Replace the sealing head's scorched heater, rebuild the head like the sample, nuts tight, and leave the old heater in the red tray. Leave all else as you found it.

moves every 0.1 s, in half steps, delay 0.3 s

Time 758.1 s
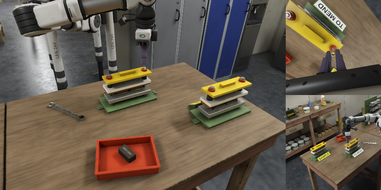C533 R501584437500600500514500599013e413543422

R501530498
R500520500
R500510500
hold
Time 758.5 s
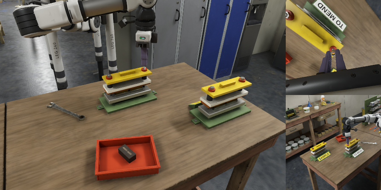C533 R501587437500600500515500599013e413544422

hold
R500504500500544500500
R500504500500590500500
R500504500500612500500
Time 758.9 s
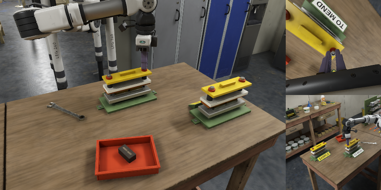C533 R501589437500600500515500599013e413545422

R500502500500614500500
R500502500501614498500
R499502502501614498500e492454516
R499502502500612500500e496462514
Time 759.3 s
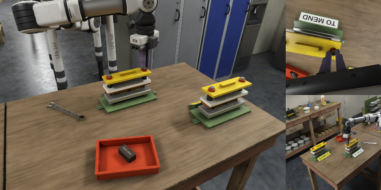C533 R501589436500600500568500573013e412541423

R499502502500612500500e498490503
R501502503501612498500
R501502503501612498500e501504498
R501502503501614498500e500500500
